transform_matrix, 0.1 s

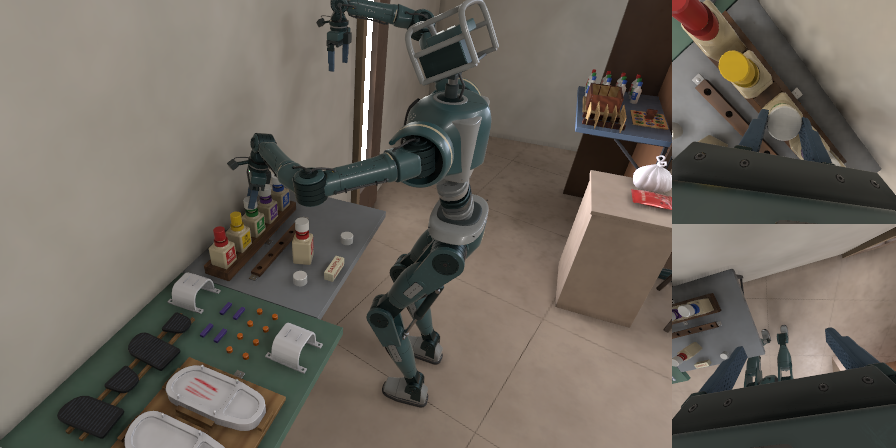R 505 -237 463, 0 0 -100, 0 -100 0, 110. L 565 313 156, 22 17 -96, 62 -78 0, 43. Base. Camera -225 1368 985, 34 -74 -58, -91 -42 1
right matrix: 1.000 0.000 0.001 0.505 0.000 -1.000 0.000 -0.237 0.001 0.000 -1.000 0.463; gripper: 0.110
left matrix: 0.751 0.624 0.216 0.565 0.601 -0.781 0.167 0.313 0.273 0.004 -0.962 0.156; gripper: 0.043
base: 0.000 0.000 0.000

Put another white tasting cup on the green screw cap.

right matrix: 1.000 0.000 0.000 0.505 0.000 -1.000 0.000 -0.237 0.000 0.000 -1.000 0.463
left matrix: 0.750 0.624 0.221 0.565 0.601 -0.782 0.169 0.313 0.278 0.006 -0.961 0.153; gripper: 0.055
